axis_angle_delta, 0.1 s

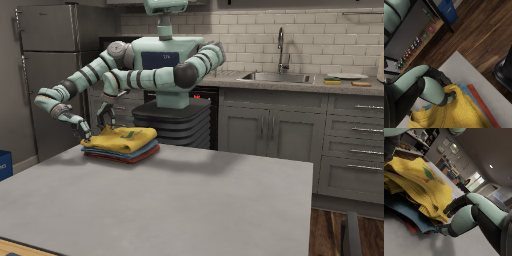R 549 -107 865, 0 31 -95, 17 94 31, 26, tips 13 20 104, 18 59 105, 4 58 105. L 395 -98 864, 0 32 -95, -8 95 32, 10, tips 13 -31 102, 18 -52 104, 3 -55 104. Base. Camera 1472 659 1242, -90 -34 -28, -35 94 0

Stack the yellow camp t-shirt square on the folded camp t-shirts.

right position: 0.0 -0.9 -0.1; rotation: 0.52 0.83 -0.20 0.1; gripper: 2.5; thumb: 0.0 0.0 0.0; index: 0.0 0.1 0.0; middle: 0.0 0.0 0.0
left position: 0.1 -0.9 -0.1; gripper: 1.3; thumb: 0.0 0.3 0.2; index: 0.0 -0.2 0.1; middle: 0.0 0.0 0.0
base: 0.0 0.0 0.0
